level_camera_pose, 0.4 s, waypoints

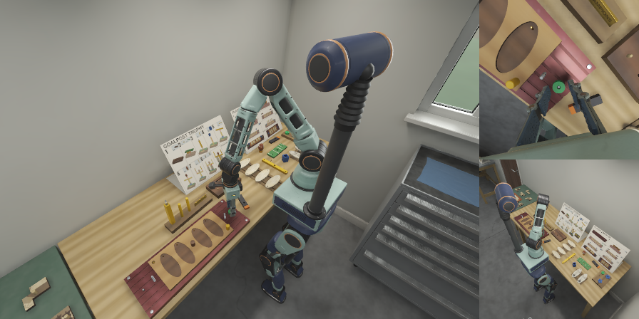R -40 889 672, -1 100 0, -30 -1 95, 45. Base. Camera 942, 0 65 76, 100 0 0
R490722418499600500470499595045 B500500500

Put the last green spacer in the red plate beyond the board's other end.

R495710433499600501469499595045
